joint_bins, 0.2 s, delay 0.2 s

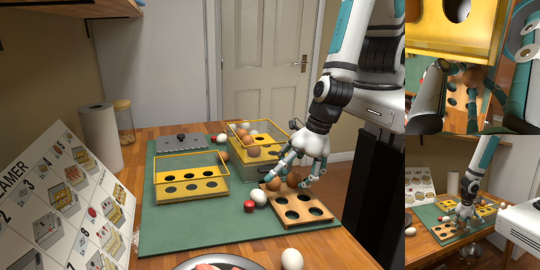R joints -34 23 139 -52 15 -46, 404 166 56, 24 -9 -97, -61 76 -23, 49, tips 0 -32 147, 113 -36 129, 19 26 147, -19 26 147, -113 -36 129. Torso joints 773. Base. Camera 751 756 459, -14 -91 -38, -99 16 -4

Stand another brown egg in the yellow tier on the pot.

128 128 128 128 128 128 59 128 134 128 128 128 128 125 124 128 132 124 128 128 128 128 128 128 128 128
